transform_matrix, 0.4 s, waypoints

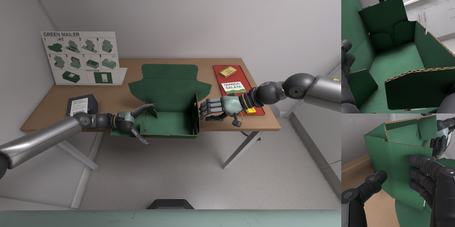R 489 -152 926, 9 76 -64, 2 65 76, 34, tips 0 -27 145, 23 24 147, 0 25 147, -23 25 146. L 495 87 865, -1 -100 -4, -92 3 -38, 126, tips 0 95 132, 23 -76 144, 0 -76 144, -23 -91 137. Base. Head 0 52. Camera 125 -1 1407, 61 0 -79, 0 -100 0
right matrix: -0.996 0.017 0.091 0.489 0.080 0.646 0.759 -0.152 -0.046 0.763 -0.644 0.926; gripper: 0.034; thumb: 0.000 -0.027 0.145; index: 0.023 0.024 0.147; middle: 0.000 0.025 0.147; ring: -0.023 0.025 0.146
left matrix: -0.384 -0.923 -0.013 0.495 -0.033 0.027 -0.999 0.087 0.923 -0.383 -0.041 0.865; gripper: 0.126; thumb: 0.000 0.095 0.132; index: 0.023 -0.076 0.144; middle: 0.000 -0.076 0.144; ring: -0.023 -0.091 0.137
base: 0.000 0.000 0.000
head: -0.003 0.909

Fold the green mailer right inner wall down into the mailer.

right matrix: -0.996 0.018 0.091 0.490 0.081 0.646 0.759 -0.152 -0.045 0.763 -0.645 0.926; index: 0.023 0.029 0.147
left matrix: -0.297 -0.955 -0.018 0.494 -0.035 0.030 -0.999 0.089 0.954 -0.296 -0.042 0.852; thumb: 0.000 0.099 0.129; index: 0.023 -0.071 0.147; middle: 0.000 -0.071 0.147; ring: -0.023 -0.084 0.141
